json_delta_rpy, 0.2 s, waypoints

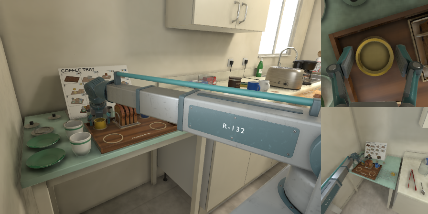R 850 200 37, 48 -13 -87, -26 -97 0, 68. Base. Camera 20 427 398, 77 -55 -33, -58 -82 1

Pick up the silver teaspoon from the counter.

{"arm": {"position": {"x": -5.6, "y": 0.9, "z": 22.0}}, "base": {"forward": 0.0, "left": -0.1, "turn_left": 0.0}}
